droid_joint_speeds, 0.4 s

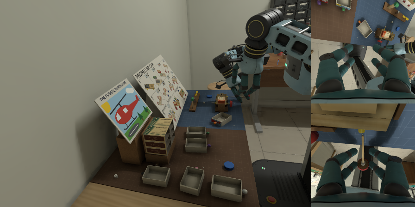R joints 76 21 -81 102 -71 94 -9, 306 13 33, -50 13 -86, -1 -99 -14, 24, tips 19 -20 131, 19 20 131, -19 21 131, -19 -21 131. L joints 97 94 -65 128 -58 93 -33, 342 282 201, 16 -37 -91, 24 -88 40, 42, tips 19 28 131, 19 -29 131, -19 -29 131, -19 29 131. Torso joints 564. Base. Camera 405 947 450, 35 -84 -41, -94 -32 -14

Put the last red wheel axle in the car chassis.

[0.00, 0.00, 0.00, -0.01, 0.00, 0.00, 0.01, 0.78, 0.000, 0.000, 0.000, 0.000, 0.000, 0.000, 0.000, -0.004, -0.001, 0.000, 0.004, -0.002, 0.00, 0.00, 0.00, 0.00, 0.00, 0.00, 0.00, 0.62, 0.000, 0.000, 0.000, 0.000, 0.000, 0.000, 0.000, 0.000, 0.000, 0.000, 0.000, 0.000, 0.000, 0.000, 0.000, 0.000]
